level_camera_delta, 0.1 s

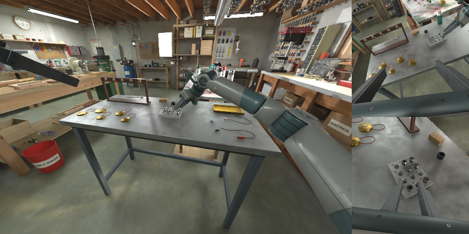R 18 284 664, -46 73 51, 74 0 68, 38. L -351 54 359, 20 55 81, 92 18 -34, 128. Camera 360, 0 47 88, 100 0 0

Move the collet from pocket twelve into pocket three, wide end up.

R494514508 L500500500500500500500
